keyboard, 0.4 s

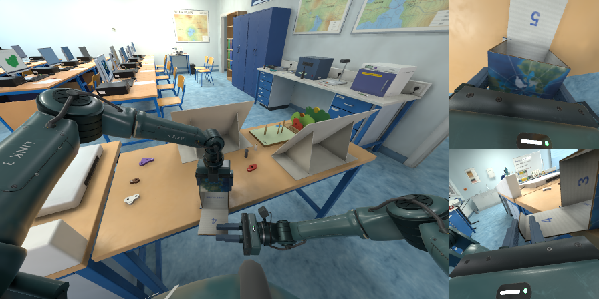R -16 500 227, -100 0 1, 1 6 100, 22. L -36 457 376, 1 100 0, 100 -1 -3, 102. Base. Camera 522, 0 60 80, 100 0 0

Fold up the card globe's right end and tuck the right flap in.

R> f5 s7 i32 z18 L> x7
